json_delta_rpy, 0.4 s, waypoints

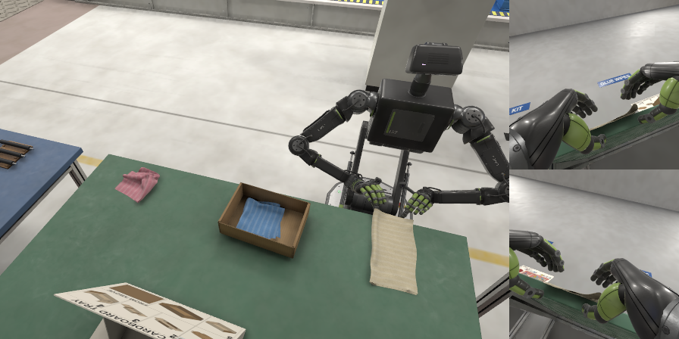R 447 -59 5, 88 46 -8, 10 -1 100, 48, tips 15 15 124, 21 79 125, 4 78 126, -12 79 122, -28 81 109. L 442 38 -2, 87 -47 -11, -12 -1 -99, 48, tips 15 -15 124, 21 -78 125, 4 -79 125, -12 -79 122, -28 -81 109. Base. Camera 1294 -276 1014, -64 -22 -73, -31 95 -2

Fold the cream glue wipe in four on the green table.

{"right": {"position": {"x": 31.0, "y": 1.7, "z": 5.2}, "rotation": {"roll": 0.0, "pitch": -3.6, "yaw": 0.1}, "thumb": {"thumb_x": -0.1, "thumb_y": 0.1, "thumb_z": 0.0}, "index": {"index_x": 0.0, "index_y": 0.5, "index_z": 0.0}, "middle": {"middle_x": 0.0, "middle_y": -0.1, "middle_z": 0.0}, "ring": {"ring_x": 0.0, "ring_y": -0.1, "ring_z": 0.0}, "little": {"little_x": -0.1, "little_y": 0.0, "little_z": 0.0}}, "left": {"position": {"x": 31.8, "y": 2.1, "z": 6.5}, "rotation": {"roll": 0.0, "pitch": -4.8, "yaw": -0.5}, "thumb": {"thumb_x": 0.0, "thumb_y": -0.4, "thumb_z": 0.2}, "index": {"index_x": 0.0, "index_y": -0.1, "index_z": 0.0}, "middle": {"middle_x": 0.0, "middle_y": 0.3, "middle_z": 0.1}, "ring": {"ring_x": 0.0, "ring_y": 0.1, "ring_z": 0.0}, "little": {"little_x": 0.1, "little_y": 0.1, "little_z": 0.0}}, "base": {"forward": 0.2, "left": 0.0, "turn_left": 0.0}}
